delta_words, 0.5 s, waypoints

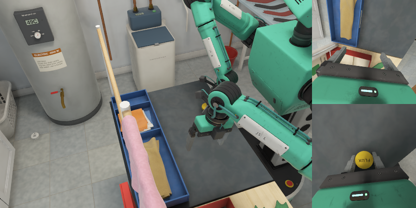R 205 898 844, -32 94 12, 31 -1 95, 51. L 130 689 483, -17 98 -5, 94 18 28, 108. Base. Camera 923, -3 71 70, 100 5 0

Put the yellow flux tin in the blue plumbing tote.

R left 36 up 61 away 6 tipaway 0 close 4 L right 0 B500500500
